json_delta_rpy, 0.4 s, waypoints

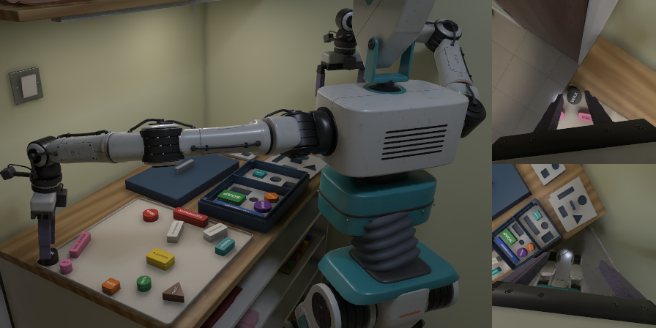R 367 -61 1094, 0 0 -100, 0 -100 0, 128. L 212 825 850, 2 14 -99, 99 -12 0, 53. Base. Camera -824 678 1523, 85 -31 -42, -33 -94 2

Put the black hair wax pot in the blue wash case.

{"right": {"position": {"x": 0.0, "y": 0.1, "z": 0.0}}, "left": {"position": {"x": 0.5, "y": -1.5, "z": -15.7}, "rotation": {"roll": 0.6, "pitch": -0.2, "yaw": 0.0}}}
